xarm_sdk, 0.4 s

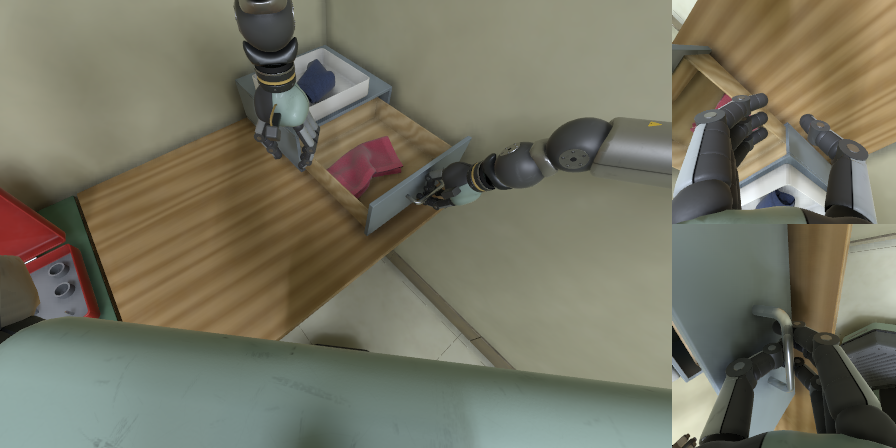R 564 -176 65, 39 39 -84, -59 -59 -55, 0, tips 0 1 142, 23 -3 144, 0 14 150, -23 -3 145. L 519 146 204, -1 1 -100, -1 100 1, 37, tips 0 28 145, 23 -27 147, 0 -27 147, -23 -27 147. Base. Camera 124 7 585, 52 6 -85, 11 -99 0
right.set_servo_cartesian([563.6, -176.1, 65.4, -146.7, 0.1, -44.7])
right.set_gripper_position(0)
right.move_thumb(0.0, 1.4, 141.7)
right.move_index(23.0, -3.2, 144.4)
right.move_middle(0.0, 14.3, 149.7)
right.move_ring(-23.0, -3.4, 144.6)
left.set_servo_cartesian([518.9, 145.6, 204.0, 179.5, -0.4, -179.7])
left.set_gripper_position(250)
left.move_thumb(0.0, 28.0, 145.1)
left.move_index(23.0, -26.7, 146.7)
left.move_middle(0.0, -26.8, 146.5)
left.move_ring(-23.0, -26.6, 146.7)
base.move(0.0, 0.0, 0.0)

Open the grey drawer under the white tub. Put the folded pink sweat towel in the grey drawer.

right.set_servo_cartesian([563.5, -177.3, 67.9, -146.6, 0.1, -44.8])
right.set_gripper_position(69)
right.move_thumb(0.0, -11.9, 143.2)
right.move_index(23.0, 11.8, 145.5)
right.move_middle(0.0, 19.5, 147.8)
right.move_ring(-23.0, 11.8, 145.7)
left.set_servo_cartesian([518.8, 145.2, 203.9, 179.5, -0.4, -179.7])
left.set_gripper_position(252)
left.move_thumb(0.0, 27.8, 145.2)
left.move_index(23.0, -27.1, 146.7)
left.move_middle(0.0, -26.7, 146.7)
left.move_ring(-23.0, -27.0, 146.8)
